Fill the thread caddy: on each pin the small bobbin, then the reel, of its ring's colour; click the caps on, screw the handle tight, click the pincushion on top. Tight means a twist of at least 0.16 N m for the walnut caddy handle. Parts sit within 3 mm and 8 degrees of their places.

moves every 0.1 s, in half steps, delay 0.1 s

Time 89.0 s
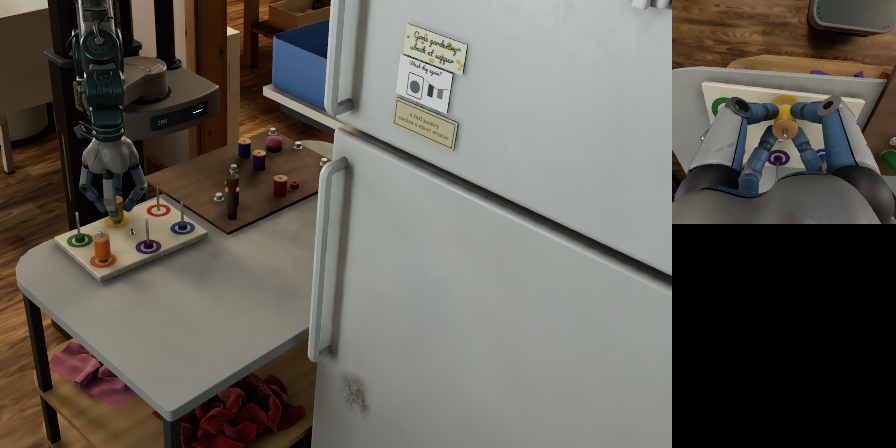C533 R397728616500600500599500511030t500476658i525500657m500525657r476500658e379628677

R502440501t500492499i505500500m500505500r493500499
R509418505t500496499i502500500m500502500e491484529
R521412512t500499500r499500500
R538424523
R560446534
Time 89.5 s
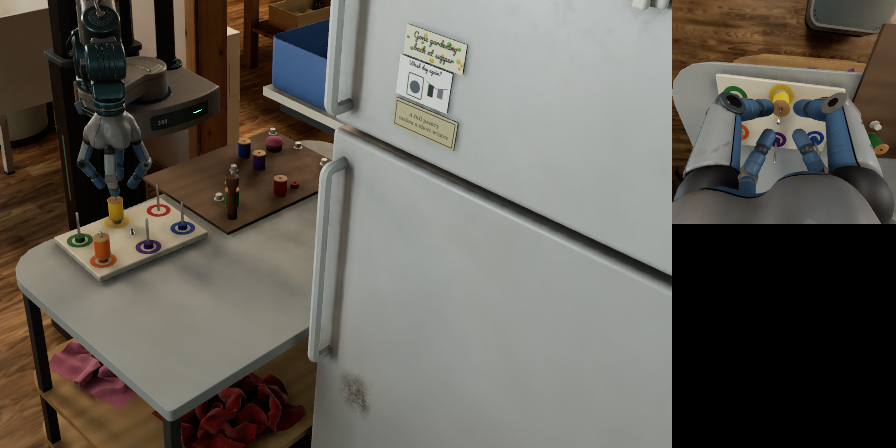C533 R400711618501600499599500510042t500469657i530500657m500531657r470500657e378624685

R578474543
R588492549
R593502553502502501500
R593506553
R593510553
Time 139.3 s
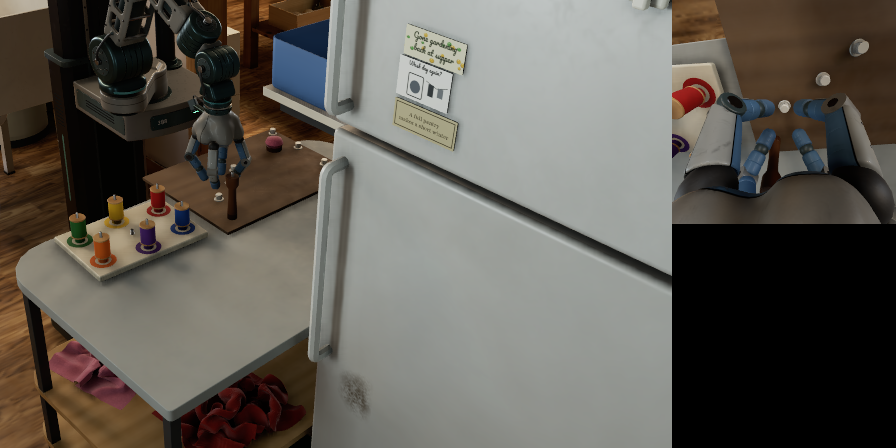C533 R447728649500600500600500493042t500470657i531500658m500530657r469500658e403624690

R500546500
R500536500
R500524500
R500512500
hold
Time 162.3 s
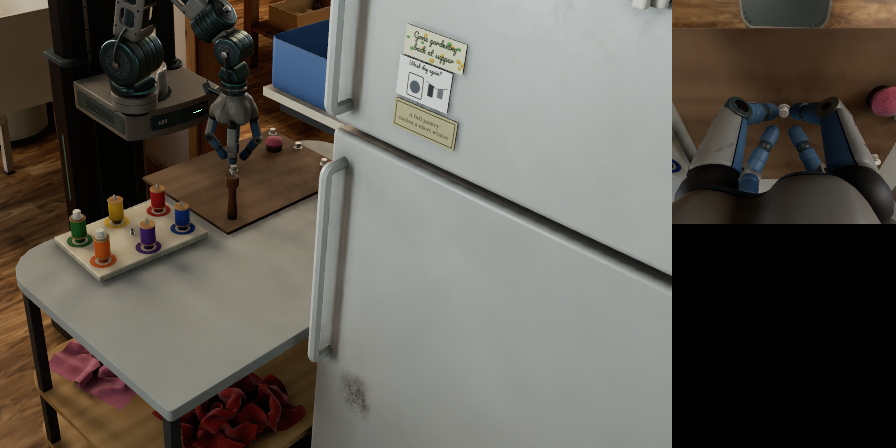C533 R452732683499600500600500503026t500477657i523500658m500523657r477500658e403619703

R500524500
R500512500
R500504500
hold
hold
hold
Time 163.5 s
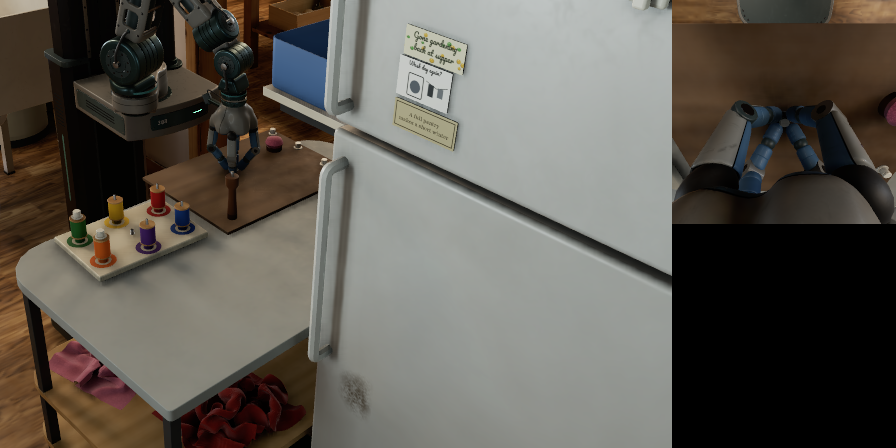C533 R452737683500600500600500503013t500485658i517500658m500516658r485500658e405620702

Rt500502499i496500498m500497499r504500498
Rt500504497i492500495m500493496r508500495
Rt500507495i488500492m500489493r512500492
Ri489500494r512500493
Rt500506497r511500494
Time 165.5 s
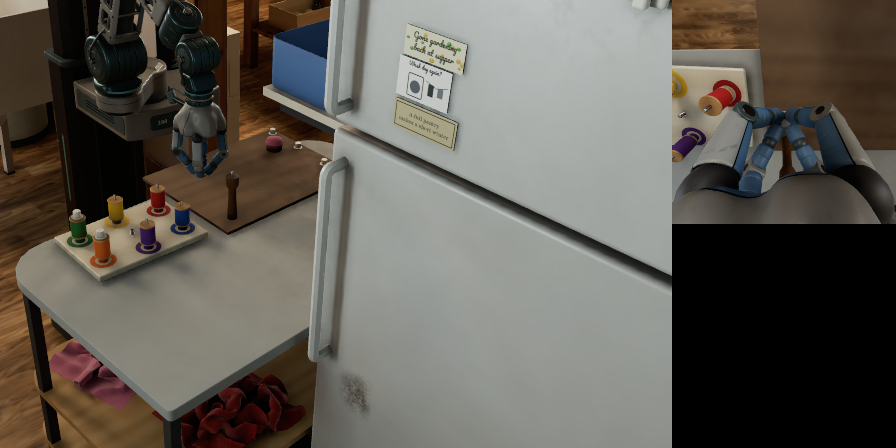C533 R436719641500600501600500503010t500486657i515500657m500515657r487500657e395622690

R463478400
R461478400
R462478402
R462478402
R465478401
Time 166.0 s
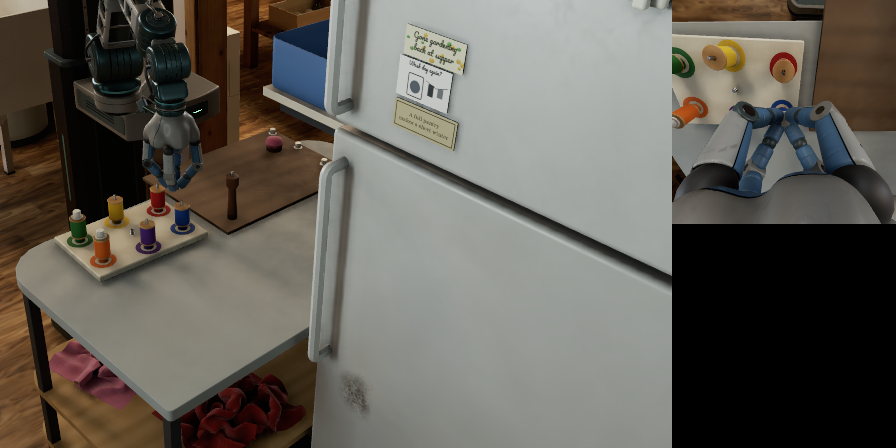C533 R425713615500600501600500503010t500486657i515500657m500515657r487500657e395628677

R465480401
R468488415
R475500435
R485512460
R494524483
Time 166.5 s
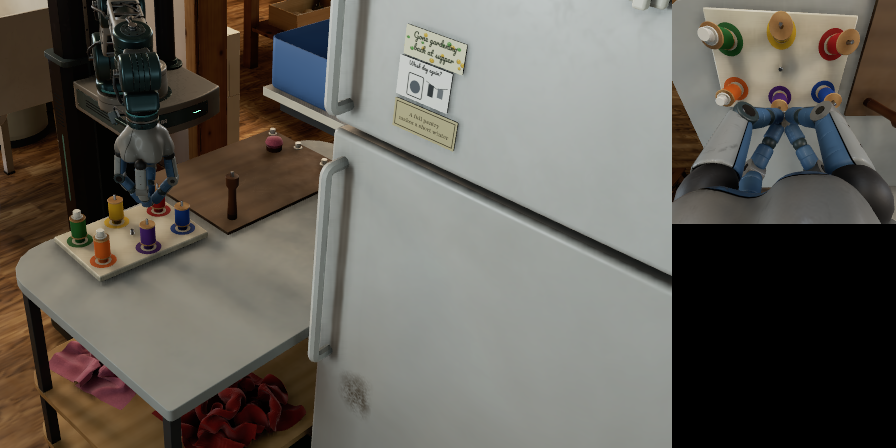C533 R418712595500600501600500503010t500486657i515500657m500515657r487500657e396639663

R500524496
hold
R502504501
hold
hold
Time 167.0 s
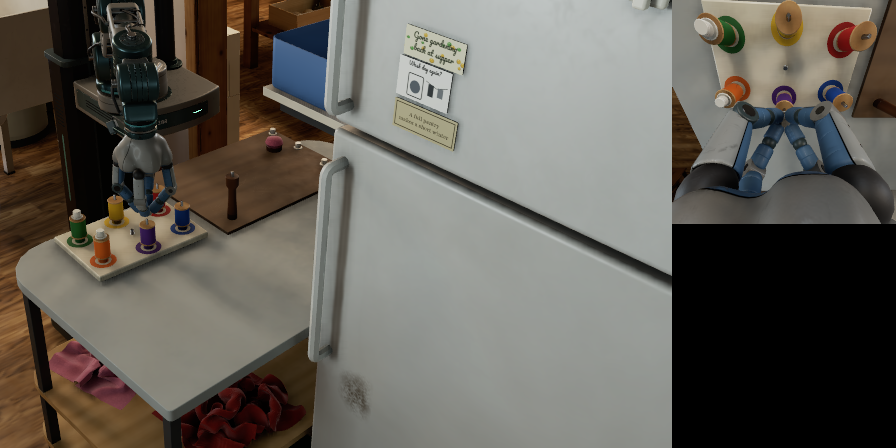C533 R418715595500600500600500503010t500486657i515500657m500515657r486500657e396639662

hold
R500508500
R500518500
R500522500
R500522500
R500520500
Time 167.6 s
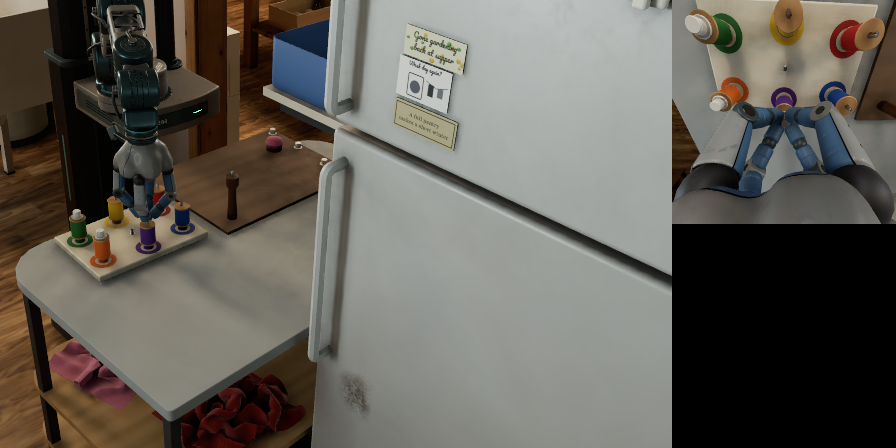C533 R418719595500600500600500503010t500486657i515500657m500515657r486500657e396640662

R500520500
R502520501
R501522503
hold
R502518501
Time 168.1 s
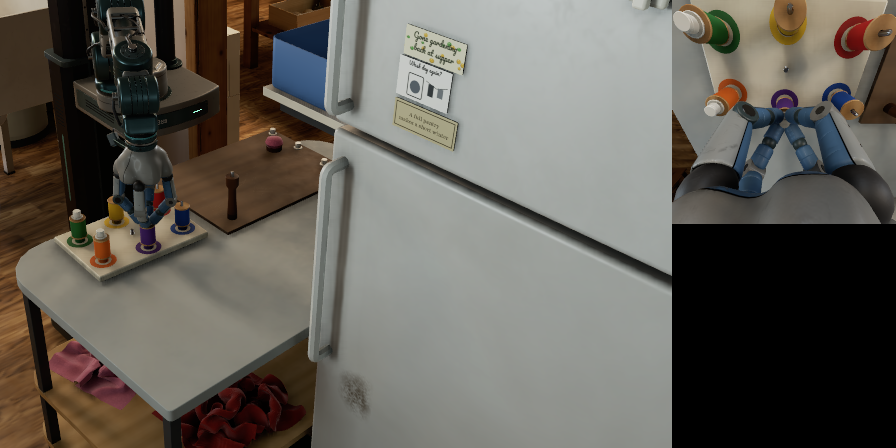C533 R418721595500600499600500503010t500486657i515500657m500515657r487500657e396640662

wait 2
R501512503t500504498i492500496m500493497r508500496
R501506503t500503499i494500497m500495498r506500497
R502502501t500502499i495500498m500497498r505500498
R502500501i497500499m500497499r504500499
R502500501t500501499m500498499
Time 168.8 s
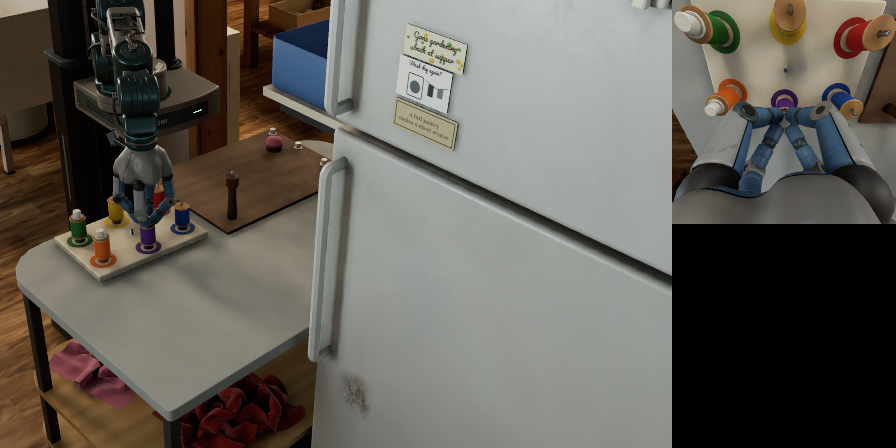C533 R418721595500600500600500503011t500486657i516500657m500515657r486500657e396640662

R502498501i498500499r504500498
R502496501t500501500m500498499r503500498
R502494501
R502490501m500499500r503500499
R502488501i498500500
R500486500
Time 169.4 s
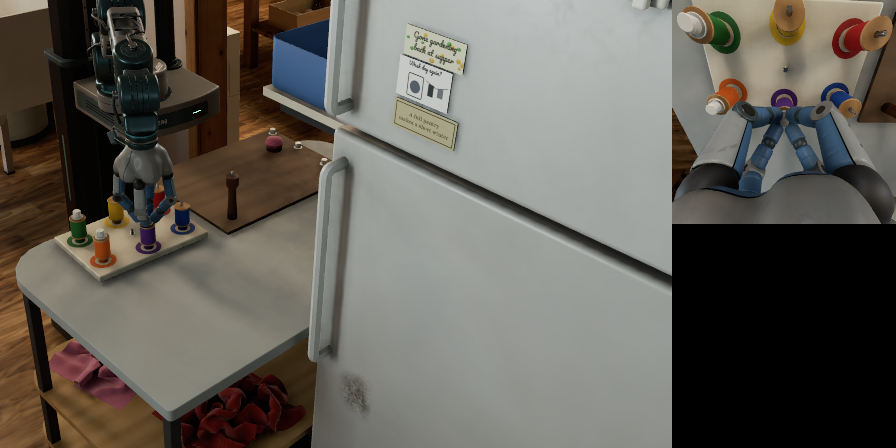C533 R418719595500600500600500503012t500485657i516500657m500515657r486500657e396640662

R499488502i499500500
R500490500
R500490500t500504500i496500500m500496500r503500500
R500494500r503500501
Rt500504500i496500500m500496500r504500500
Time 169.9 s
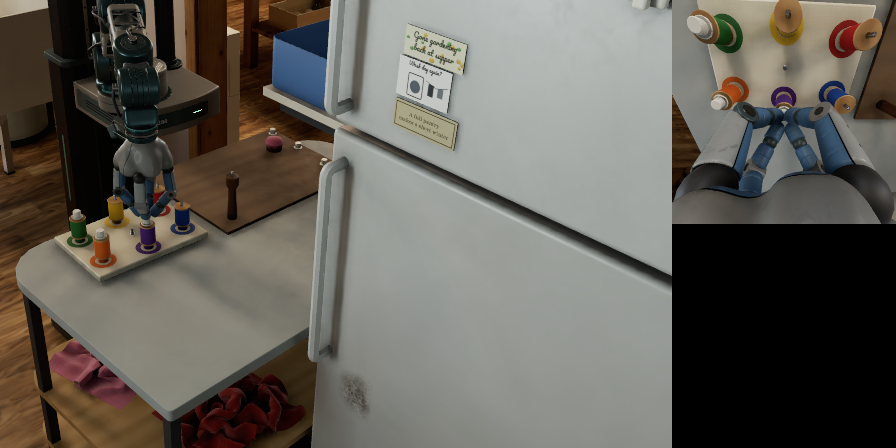C533 R418716595500600500600500503007t500487657i513500657m500514657r489500657e396639662

Rt500505500i495500500m500495500r505500500
Rt500506500i494500500m500495500
Rt500506499i494500499m500494499r505500499
R503488503t500489499i510500499m500509499r489500499
R505468508t500488498i511500498m500510498r488500498
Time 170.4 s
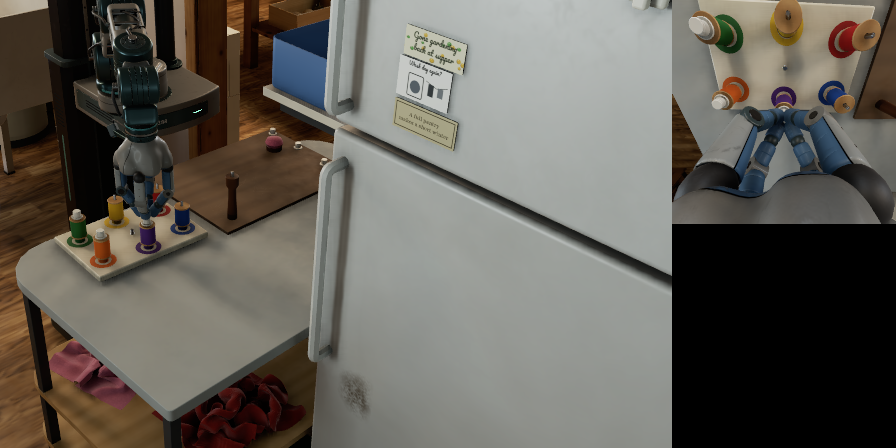C533 R418716595500600500600500503005t500489660i511500660m500512659r489500659e396639663

R520452525i510500498
R542450548500498500500t500496499e507470537
R561456570e511466549
R568466579500496500500m500501500e514464554
R572476585
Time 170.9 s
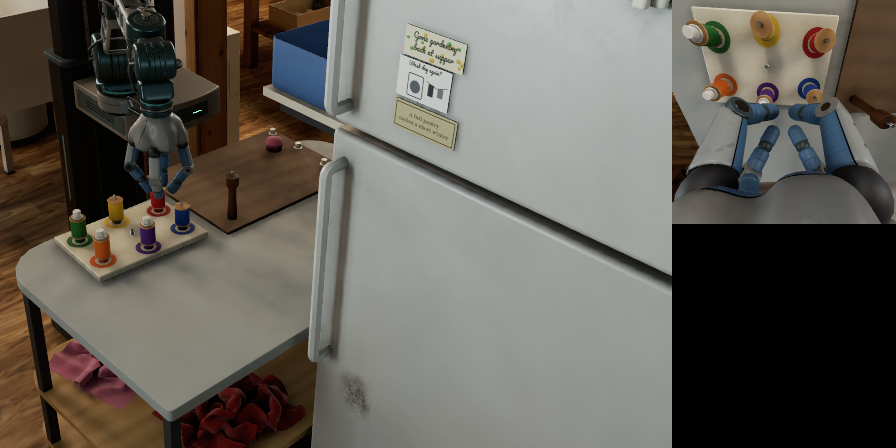C533 R428705606500600500600500504026t500477657i522500657m500522657r478500657e398631673

R574484586502496501500
R574488588502496501500
R574492588502496501500
R576496587503496499500
R576502587503496499500
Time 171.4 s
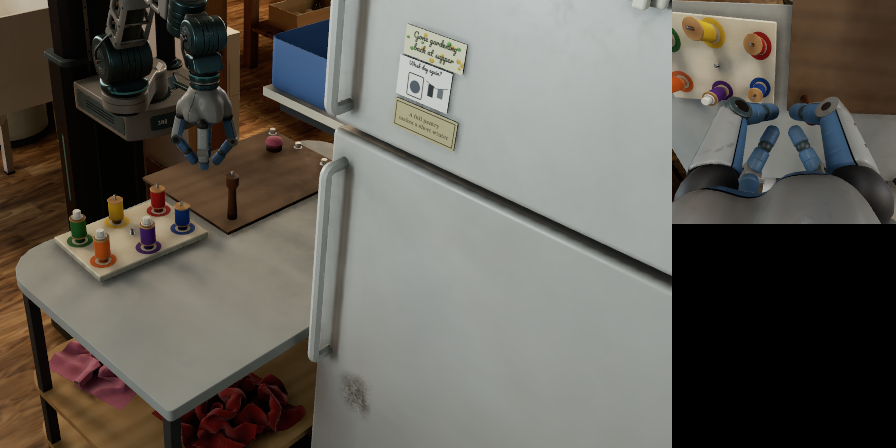C533 R447702629499600500600501507026t500477657i522500657m500522657r477500657e404625686

R574506586500496500500
R574508588500496500500
R574512588
R574516586503496499500
R574520586
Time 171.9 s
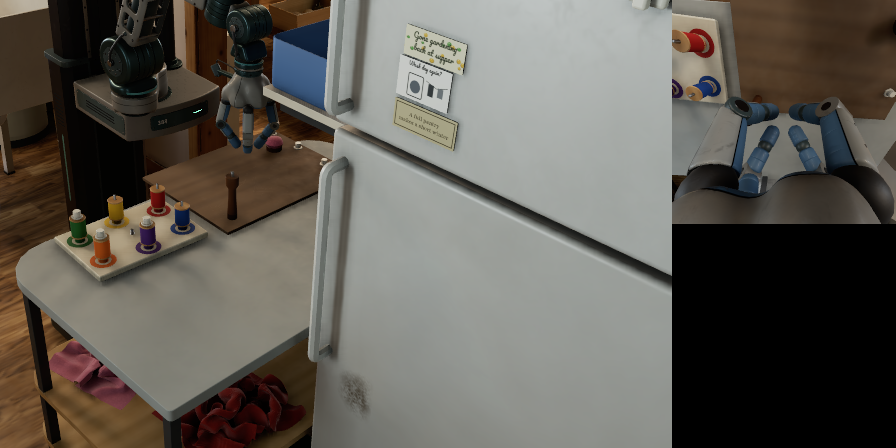C533 R467704652500600500599500510026t500477657i522500657m500522657r477500657e412623695

R572524585500496500500
R572526585500496500500
R572528585500496500500e545512517
R571528583501496498500e547512518
R569528582501496498500e552512522
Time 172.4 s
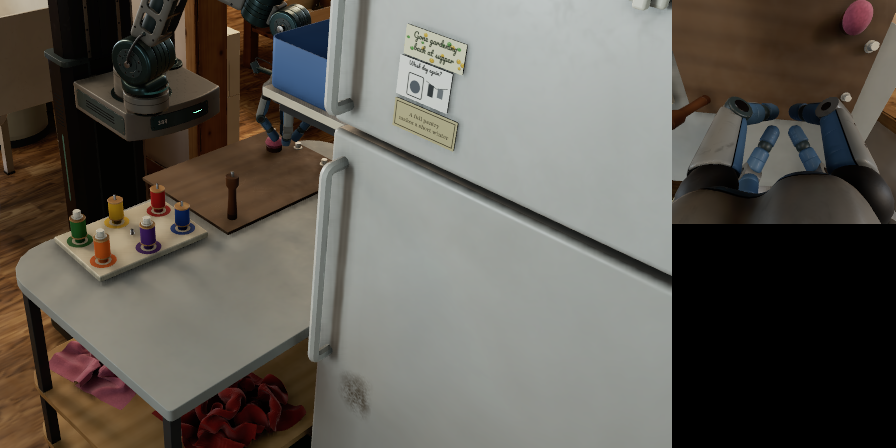C533 R486711675499600500599501514026t500477657i522500657m500522657r477500657e424624701

R571528583501496498500
R568530579500496500500
R558530567
R547532556501498498500
R531532537501498498500
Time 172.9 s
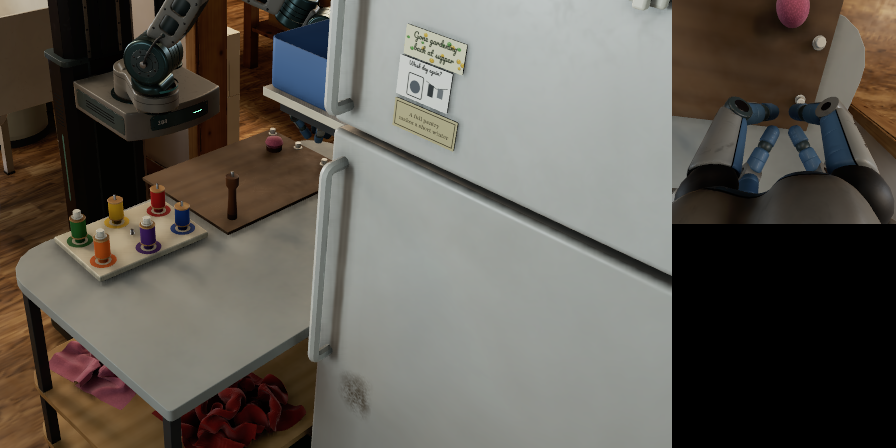C533 R503718695499600500599501517026t500477657i522500657m500522657r477500657e438628707

R515532516
R505526504
R498514499
R498504499
hold
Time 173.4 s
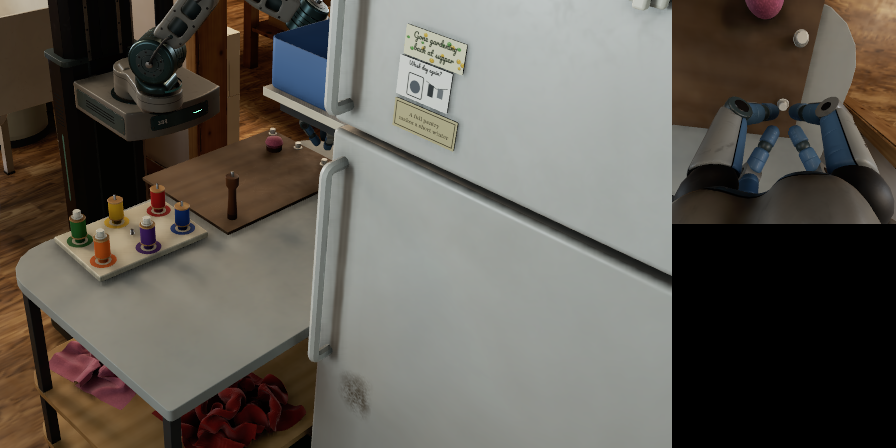C533 R506725698500600500598500517026t500477657i522500657m500522657r477500657e441630708

hold
R498518499
R496536499
R498546499
R500546500
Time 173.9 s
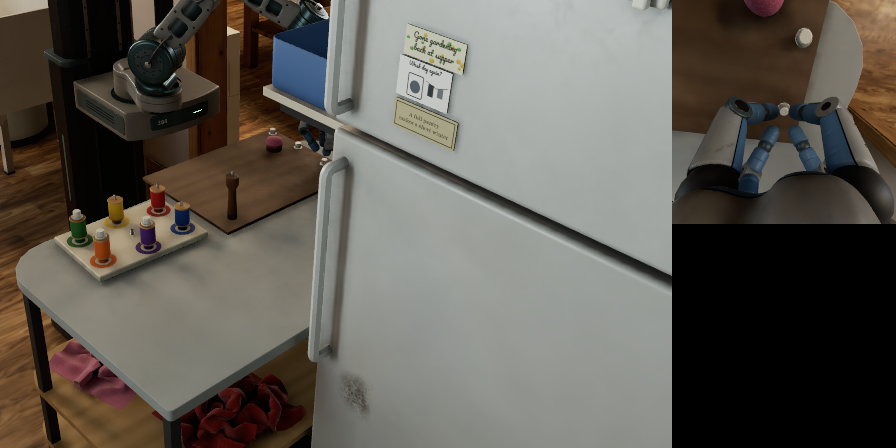C533 R506731698500600500598500517026t500477657i522500657m500522657r477500657e443632708

R500536500
R498526499
hold
hold
hold
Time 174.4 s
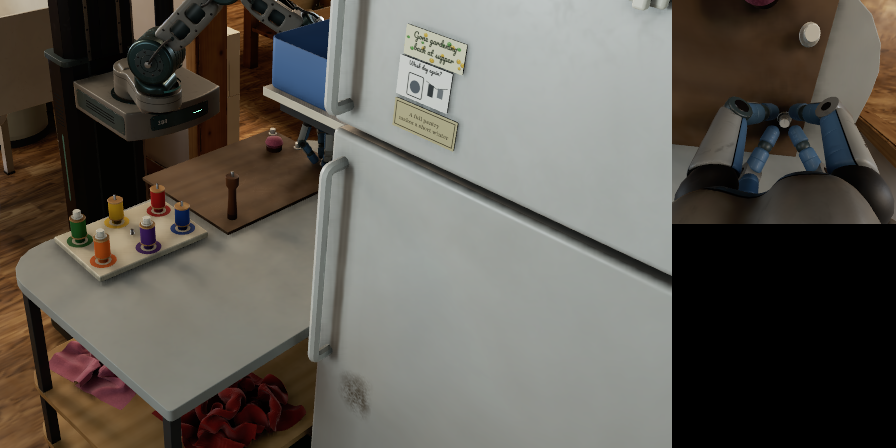C533 R506737698500600500598500517026t500477657i522500657m500522657r477500657e445633707

Rt500505500i496500500m500495500r505500500
hold
Rt500505500i495500500m500495500r505500500
Rt500505500i495500500m500495500r505500500
Rt500505500i495500500m500495500r505500500
Rt500505500i495500500m500495500r505500500
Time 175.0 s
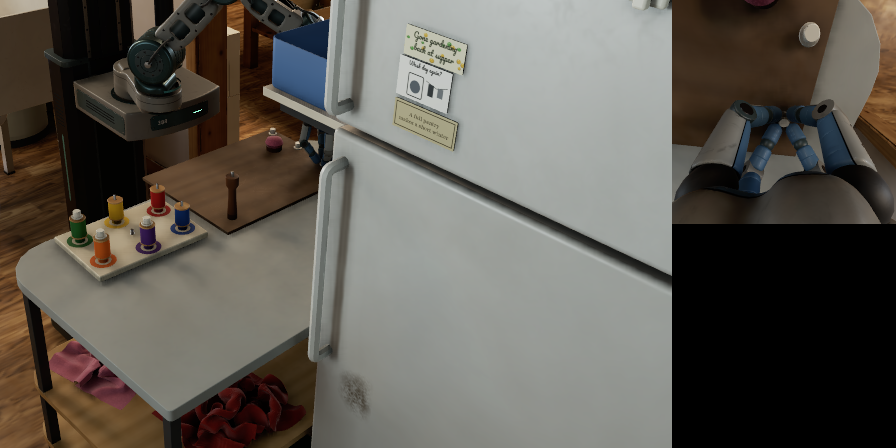C533 R506736698500600500598500517013t500484658i516500657m500516658r484500658e445633707

Rt500501499i499500499m500498499r502500499
R500502500t500504497i494500497m500493496r506500496
Rt500507495i490500494m500489493r511500493
Rt500507496m500489494r511500494
Ri490500495
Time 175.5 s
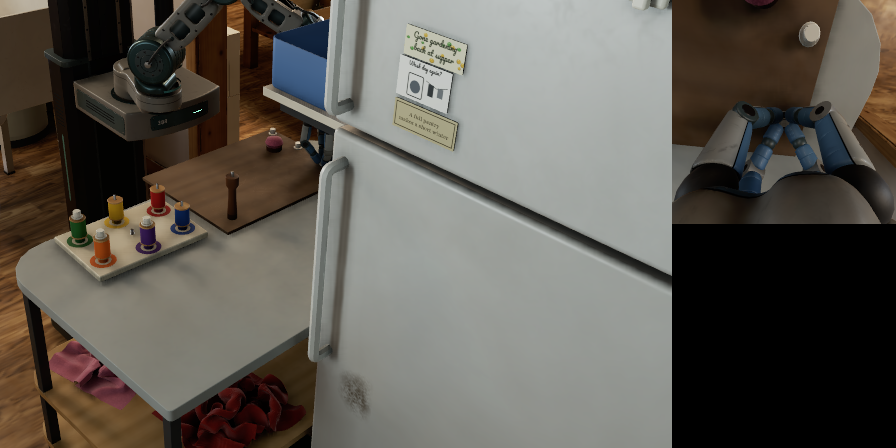C533 R506737698500600500598500517010t500486657i515500657m500515657r486500657e445633707

hold
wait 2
R498490499
R493470495
R474456479
R447456460
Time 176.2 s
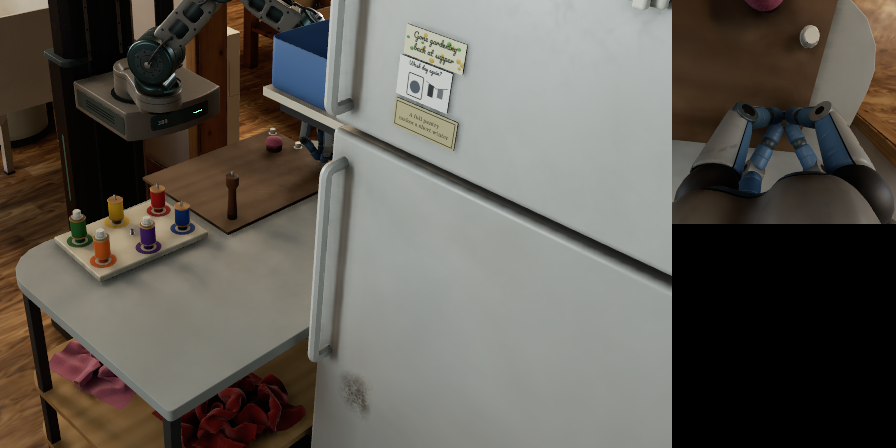C533 R504731696500600500598500517010t500486657i515500657m500515657r486500657e441631707

R425464444
R415472436
R410480432
R409484431
R410484432
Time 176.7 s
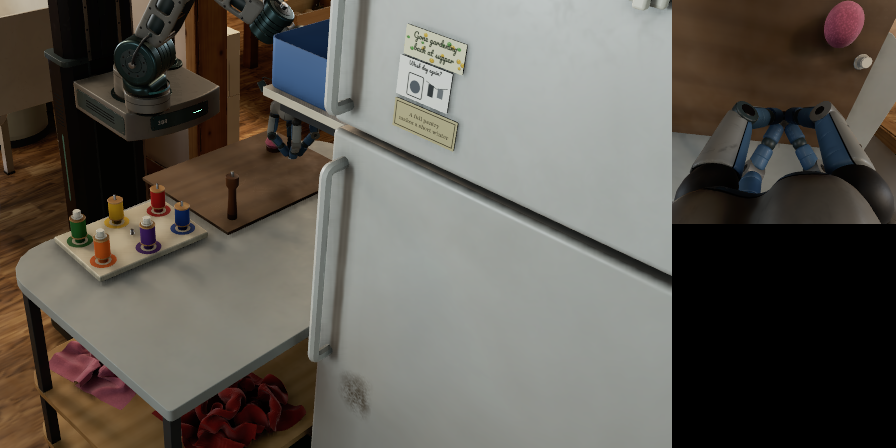C533 R482724680500600500598500517010t500486657i515500657m500515657r486500657e422624701

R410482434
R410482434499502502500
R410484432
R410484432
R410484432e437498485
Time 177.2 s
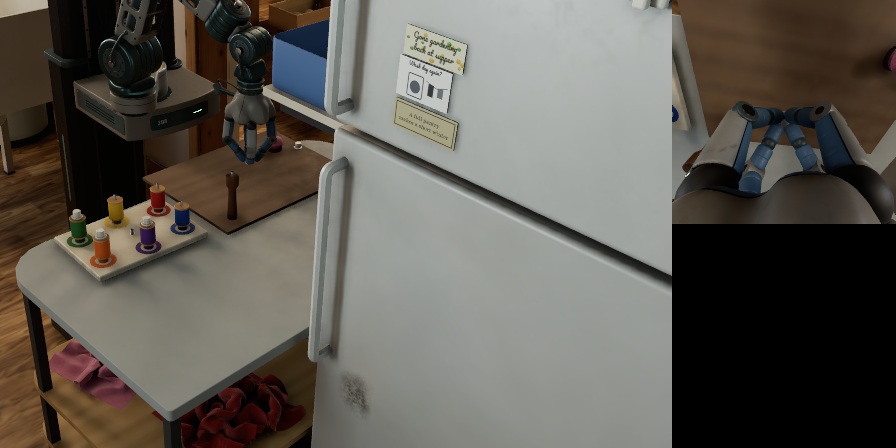C533 R458720662500600500599500517010t500486657i515500657m500515657r486500657e405621697

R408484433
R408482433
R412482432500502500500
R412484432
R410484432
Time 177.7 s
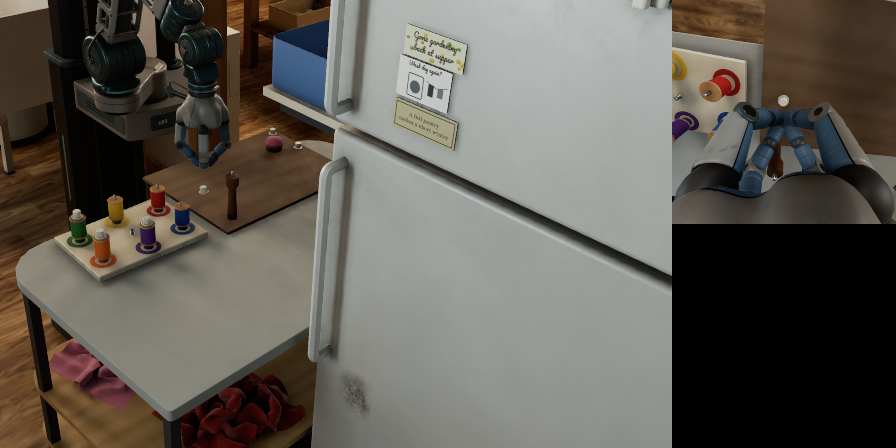C533 R434716644500600500599500516004t500489655i511500655m500511655r489500655e391621694

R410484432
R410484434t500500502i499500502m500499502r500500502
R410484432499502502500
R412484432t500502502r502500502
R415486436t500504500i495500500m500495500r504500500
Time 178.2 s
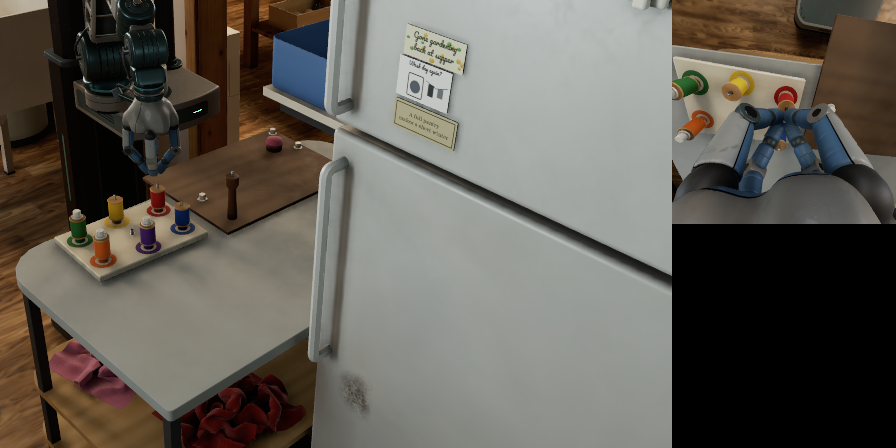C533 R411711626500600500599500515006t500488658i512500658m500512658r488500658e382622688

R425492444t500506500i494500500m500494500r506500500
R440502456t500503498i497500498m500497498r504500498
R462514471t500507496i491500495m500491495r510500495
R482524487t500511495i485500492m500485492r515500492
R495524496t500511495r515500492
